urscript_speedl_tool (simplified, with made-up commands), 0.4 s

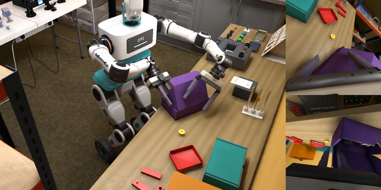R 182 973 1089, 52 49 -70, 79 3 61, 29. L 304 964 1080, -52 76 -38, -84 -54 7, 124. Base. Camera 1064, 2 65 76, 100 -2 0

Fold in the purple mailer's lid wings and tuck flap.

right: speedl(in_tool([0.006, -0.004, -0.050, 0.07, 0.32, -0.08]), a=5)
right: rq_move(255)
left: speedl(in_tool([0.000, 0.000, 0.000, 0.00, 0.00, 0.00]), a=5)
left: rq_move(8)
set_base([0.000, 0.000, 0.000])
